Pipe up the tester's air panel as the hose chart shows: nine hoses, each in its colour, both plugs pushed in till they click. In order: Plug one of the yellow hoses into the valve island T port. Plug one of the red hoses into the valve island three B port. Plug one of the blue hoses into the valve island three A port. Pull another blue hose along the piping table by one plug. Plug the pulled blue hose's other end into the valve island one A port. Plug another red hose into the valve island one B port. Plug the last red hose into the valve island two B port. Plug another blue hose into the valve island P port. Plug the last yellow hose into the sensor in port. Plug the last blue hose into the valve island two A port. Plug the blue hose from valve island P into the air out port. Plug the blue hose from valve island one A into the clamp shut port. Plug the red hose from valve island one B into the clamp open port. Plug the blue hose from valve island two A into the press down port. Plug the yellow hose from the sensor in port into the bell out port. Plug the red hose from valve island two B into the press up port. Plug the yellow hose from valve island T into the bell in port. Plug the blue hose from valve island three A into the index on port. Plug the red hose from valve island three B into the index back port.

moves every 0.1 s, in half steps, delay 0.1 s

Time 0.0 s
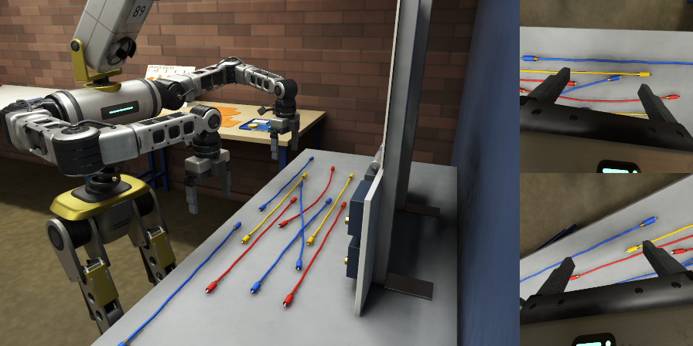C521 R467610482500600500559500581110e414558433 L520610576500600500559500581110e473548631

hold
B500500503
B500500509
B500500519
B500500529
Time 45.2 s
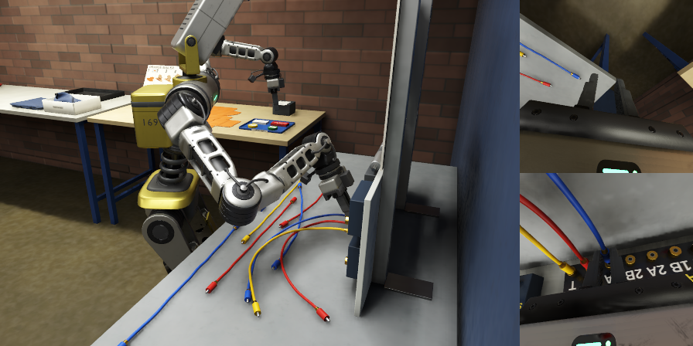C521 R561627492545587480541500591012e488595452 L516592666514599500501500600028e439529683

R515500492
R518500492498500499500
R522500490
R526500488497500495500
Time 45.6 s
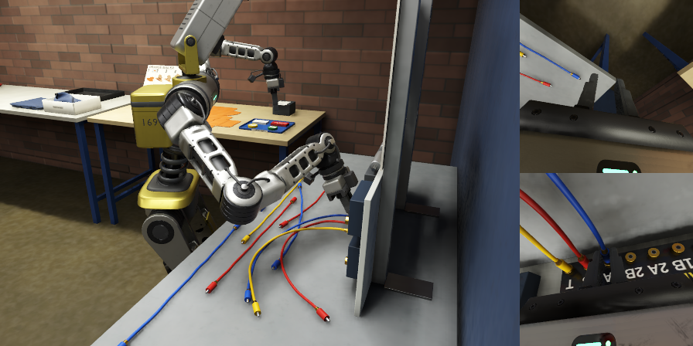C521 R563627491544587480541500591012e489594453 L516592666514599500501500600028e439529683

R529500485498500493500
hold
R519498490
R511498494500500497500
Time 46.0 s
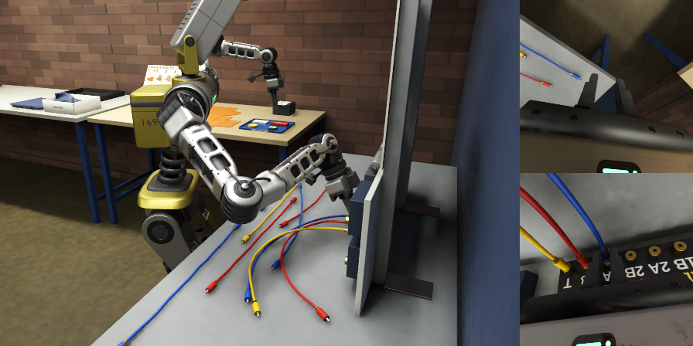C521 R564627491545587480541501591012e489594453 L516592666514599500501500600028e439529683

R503500497501500498500
R500500500
R496500502
hold
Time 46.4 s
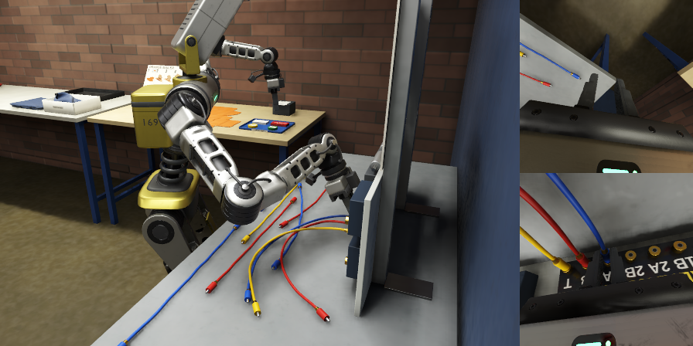C521 R564627491545587480541500591012e488594453 L516592666514599500501500600028e439529683

hold
hold
R496500502500500503516
hold
hold
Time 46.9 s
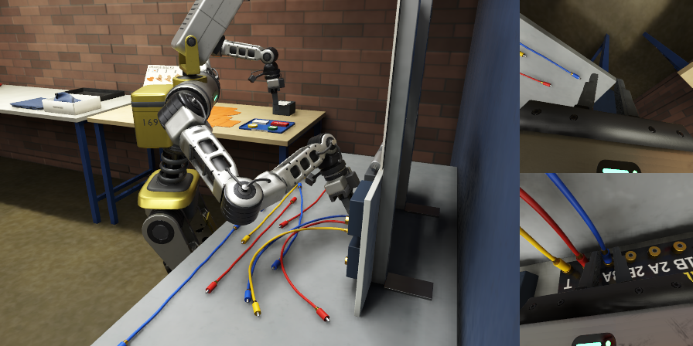C521 R564627491545587480541500591028e488594453 L516592666514599500501500600028e439529683

hold
Le500512506
Le501536514
Le500550518
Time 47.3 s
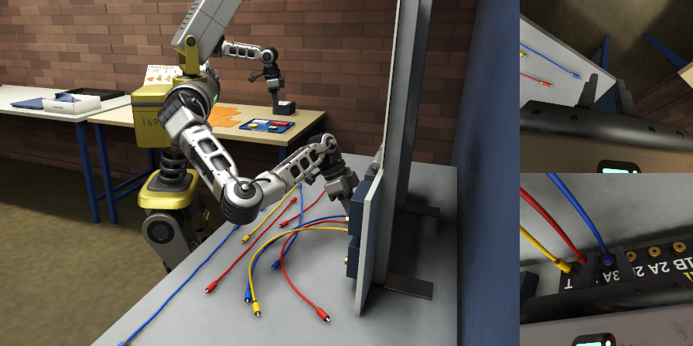C521 R563627491545587480541500591028e488594453 L516592666514599500501500600028e439532684

Le504552517
Le504546514
Le505546512
Le508540509
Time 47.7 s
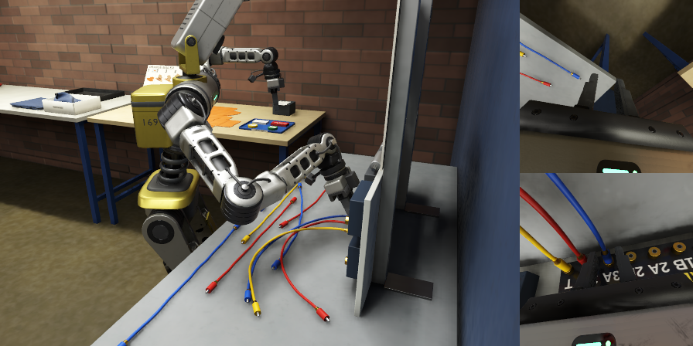C521 R563627491545587480541500591028e488594453 L516592666514599500501500600028e439540687

Le506538508
Le505534507
Le507524504
Le507524504
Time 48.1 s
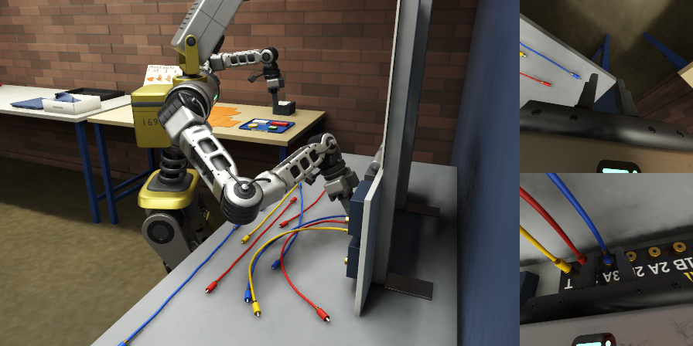C521 R563627491545587480541500591028e488594453 L516592666514599500501500600028e441549689

hold
Le506518502
Le507524504
hold
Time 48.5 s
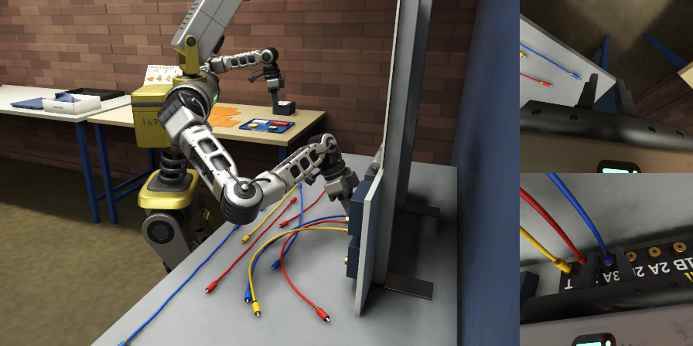C521 R563627491545587480541500591028e488594453 L516592666514599500501500600028e442552689

Le503514503
Re503494497 Le504518501
hold
Re501494498 Le504514501
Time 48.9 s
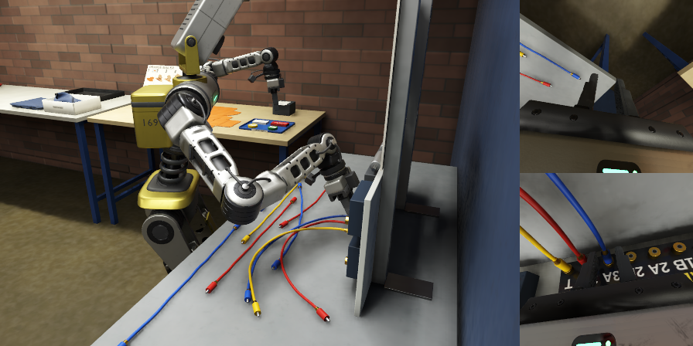C521 R564627491545587480541500591028e489594452 L516592666514599500501500600028e443556689

R499500502 L500502497
R489480504 L503504481500492500500
R474458512 L506512460500482500500
R449444522502494504500 L511516441500474500500
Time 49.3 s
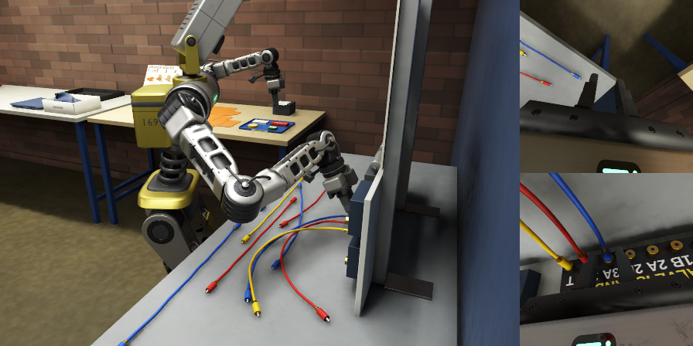C521 R561622492545587480541500591028e489592452 L517593662514599501495500600028e445558690

R427442529502490510500 L512518428500468500500
R417444507503484515500e484468470 L514520420501464498500
R415450476503482518500e462444446 L515520418501462498500
R424456445503482518500e435432431 L514520417500462500500
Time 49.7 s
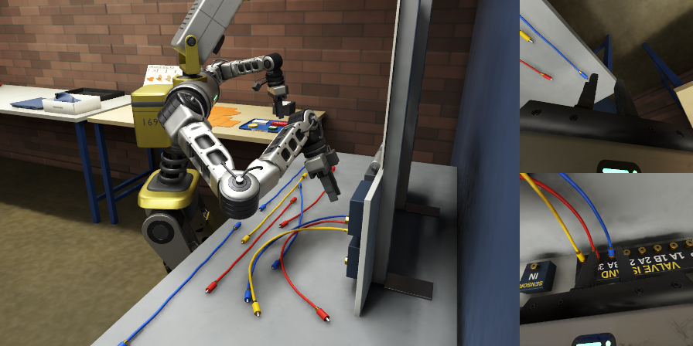C521 R544611493538591486531502595028e485585445 L520597646514599505470499595028e459556689

R434460424504482517500e414428431 L514522417498462499500e585484484
R439462415504482517500 L514522417500462497500e588478475
R440462411504482517500 L514518420501462498500
R441462412504482517500 L513520418500464500500
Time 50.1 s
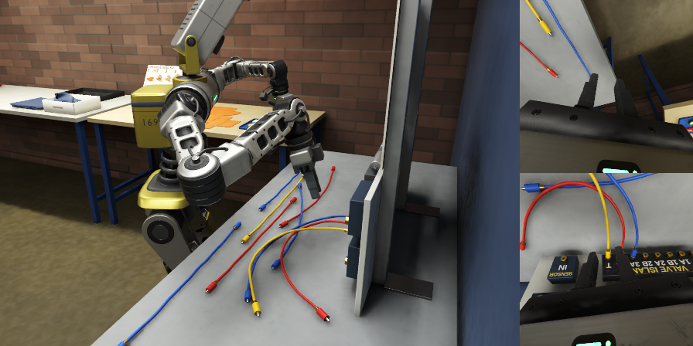C521 R531602476529596493518502598028e464568432 L523602628512599510445499583028e478553684

R443462413504484517500 L514522417498462499500
R443462416503484515500 L514522417498462499500
R446464419504484514500 L514522417500462500500
R455470432502488513500 L515520418501462498500
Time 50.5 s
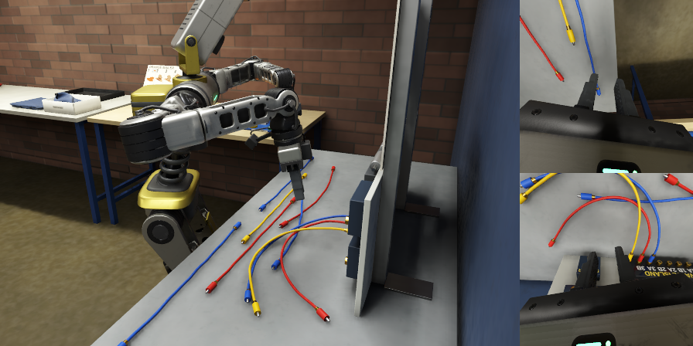C521 R520595460520598498507501600028e447551430 L525606612510599512426499568028e493552675

R468478451502492510500 L514520417500464497500e574498424
R481490473500494506500 L514522417498464499500e565500422
L513522418498462499500e557502422
R498500499 L513524418498462499500
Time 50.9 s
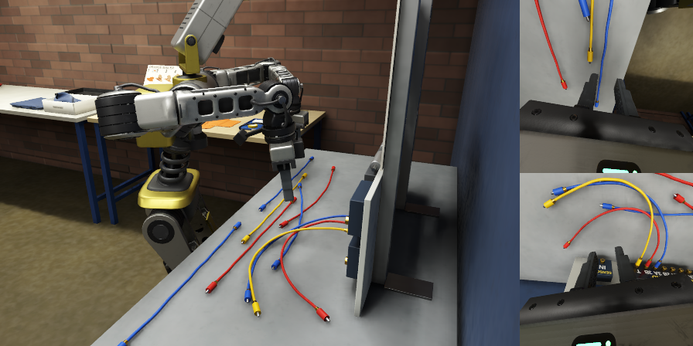C521 R514591451514599500501500600028e437541432 L528611592506599515409499542028e512552655

L514524420501464498500
L514532420501464498500
L513540424500464497500
L510554445498472499500
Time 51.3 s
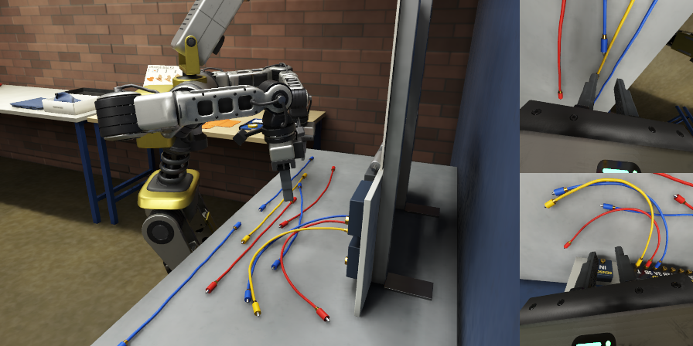C521 R514591451514599500501500600028e437541432 L531618575503598518401500516028e521556637

L508570470498480499500e508548470
L505568491e499560489
L503554505e495550503
L501530508500500500500
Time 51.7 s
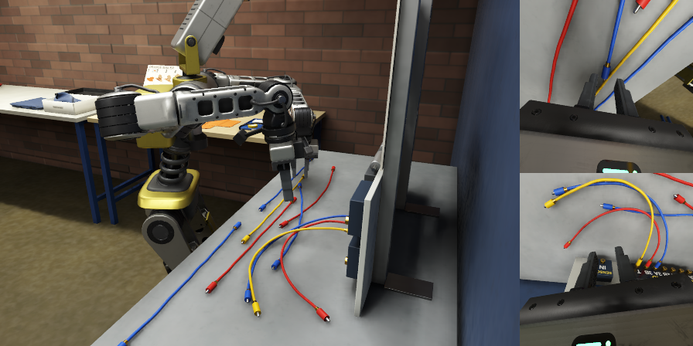C521 R514591451514599500501500600028e437541432 L532631572501598517400500507028e521567633

hold
hold
hold
L504510501498500499490
L506522502
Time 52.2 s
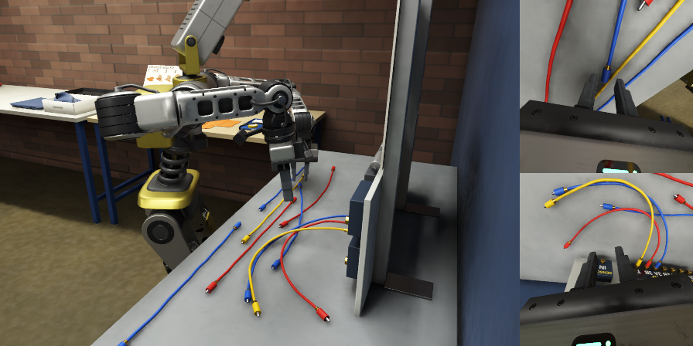C521 R514591451514599500501500600028e437541432 L533633572501598517400500507027e521568634

L506528502
L504526501500498500500
L503520500
L501514498
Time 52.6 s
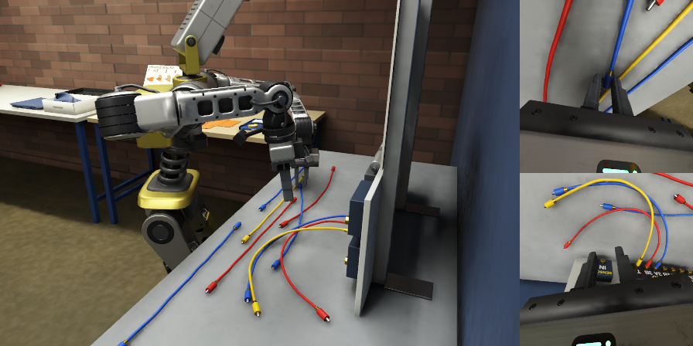C521 R514591451514599500501500600028e437541432 L534638573501599517400500506018e521570633

L500508500
hold
L500508500500500500482
hold
